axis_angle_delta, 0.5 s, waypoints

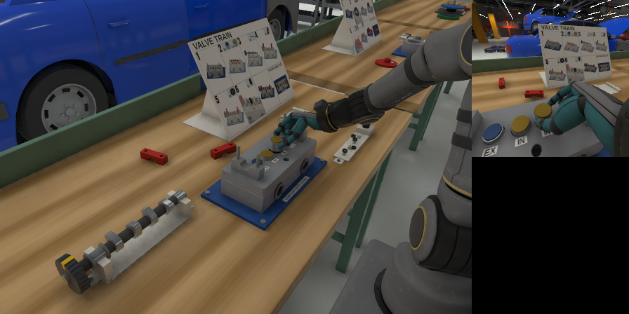R 449 -174 955, 42 54 -73, 78 -62 0, 15, tips 14 20 104, 14 58 105, 5 38 53. Base. Camera 114 477 1388, 48 -68 -56, -80 -59 3

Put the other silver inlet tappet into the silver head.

position: 0.0 -0.1 -1.4; rotation: 1.00 -0.07 0.04 0.5; gripper: 0.0; thumb: 0.3 2.2 -0.7; index: 0.2 -2.1 -0.7; middle: 0.0 0.0 0.0
